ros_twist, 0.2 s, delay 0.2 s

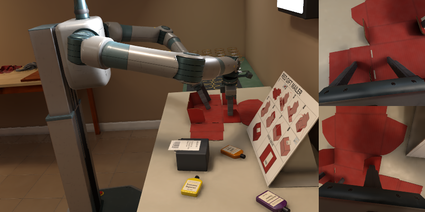R 684 -99 43, 4 22 -98, -22 -95 -22, 0. L 623 129 18, 37 -8 -93, -22 -98 0, 116. Base. Camera 320 -1439 632, 2 93 -36, 99 -6 -11

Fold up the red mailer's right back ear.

right_twist: {linear: {x: 0.002, y: -0.002, z: 0.009}, angular: {x: -0.03, y: 0.01, z: 0.00}}
right_gripper: {position: 0.000}
left_twist: {linear: {x: 0.000, y: 0.002, z: 0.000}, angular: {x: 0.00, y: 0.00, z: 0.00}}
left_gripper: {position: 0.116}
cmd_vel: {linear: {x: 0.000, y: 0.000}, angular: {z: 0.00}}
